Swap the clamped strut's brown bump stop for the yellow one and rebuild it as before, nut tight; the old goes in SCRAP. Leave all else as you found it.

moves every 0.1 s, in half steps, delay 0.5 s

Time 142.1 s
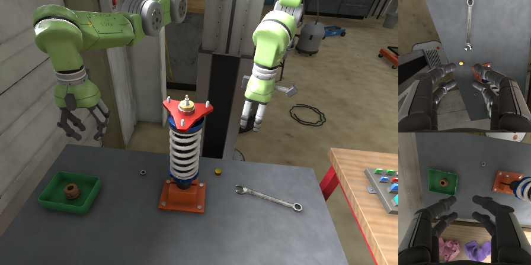C541 R437606370500600500600500507029t519477647i518522647m482523647r482478646e465554442 L548607390500600500464500407033t518524646i518476647m482476646r482524646e574572457

Re498500496
Re500498497 Le498498496
hold
R502500504
R508516509 L500498503
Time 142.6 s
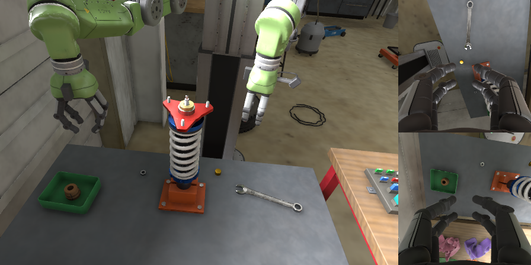C541 R437602371500600500600500507029t519477647i518522647m482523647r482478646e465549442 L548603390500600500464500407033t518524646i518476647m482476646r482524646e574568457

R515536516
R527566527
R536588535
R542604540
R544610541
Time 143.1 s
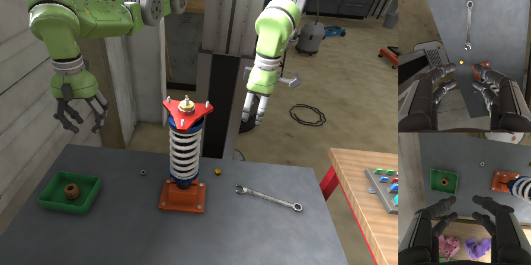C541 R437604371500600500600500507029t519477647i518522647m482523647r482478646e465550443 L548603390500600500464500407033t518524646i518476647m482476646r482524646e574568457

R547614544
R547612544
R547612544
R546610541
R543606538
